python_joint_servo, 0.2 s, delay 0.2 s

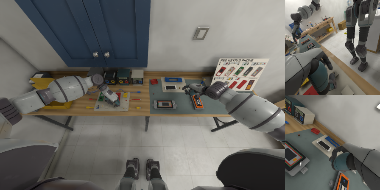R joints 18 65 -31 114 40 -50 32, 561 -371 96, -1 0 -100, 98 18 -1, 0, tips 44 96 117, 40 136 149, 7 50 80. L joints 55 56 -74 94 105 -69 -80, 486 260 32, -14 4 -99, 30 95 -1, 5, tips 24 -40 133, 27 -76 135, 9 -54 93. Torso joints 560. Base. Head 2 56. Camera 110 2 758, 56 2 -83, 3 -100 0
right.servo_j([0.323, 1.137, -0.547, 1.989, 0.707, -0.879, 0.566])
right.gripper.move(0.000)
right.move_thumb(0.044, 0.096, 0.117)
right.move_index(0.040, 0.136, 0.149)
right.move_middle(0.007, 0.050, 0.080)
left.servo_j([0.965, 0.981, -1.298, 1.646, 1.834, -1.196, -1.400])
left.gripper.move(0.005)
left.move_thumb(0.024, -0.040, 0.133)
left.move_index(0.027, -0.076, 0.135)
left.move_middle(0.009, -0.054, 0.093)
torso.move(0.560)
base.move(0.000, 0.000, 0.000)
head.move(0.034, 0.977)

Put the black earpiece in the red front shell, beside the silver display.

left.servo_j([0.946, 0.964, -1.302, 1.620, 1.823, -1.195, -1.437])
head.move(0.032, 0.977)
